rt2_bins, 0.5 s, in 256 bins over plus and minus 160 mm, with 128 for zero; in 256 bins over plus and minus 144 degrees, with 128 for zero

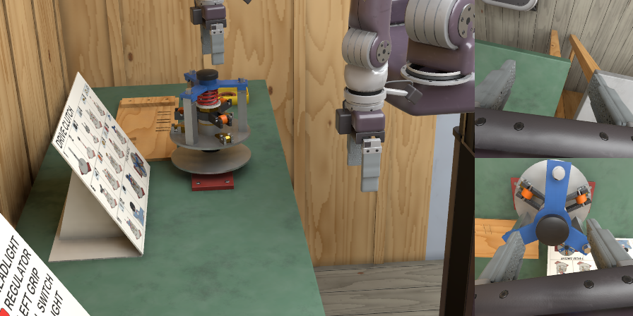R 452 -252 296, 0 1 -100, -19 98 1, 80. L 230 329 250, 0 0 -100, 0 100 0, 94. Base. Camera 539 1545 856, -7 -90 -42, -100 9 -3

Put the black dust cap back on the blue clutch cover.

0 50 141 155 128 128 128 37 127 128 128 128 128 128 0 128 128 128
